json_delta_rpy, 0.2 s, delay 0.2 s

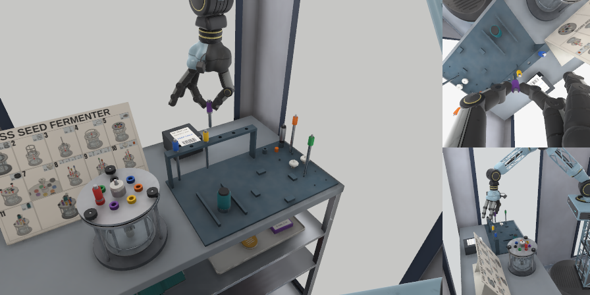R 789 198 292, 2 5 -100, 42 91 6, 12, tips 0 -20 175, 30 101 174, 0 15 178, -30 100 174. Camera 2 285 690, 81 -12 -58, -16 -99 -1

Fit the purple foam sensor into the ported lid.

{"arm": {"position": {"x": -34.1, "y": 34.2, "z": 2.3}, "rotation": {"roll": -0.1, "pitch": -0.3, "yaw": 4.4}, "grip": 0.00}}
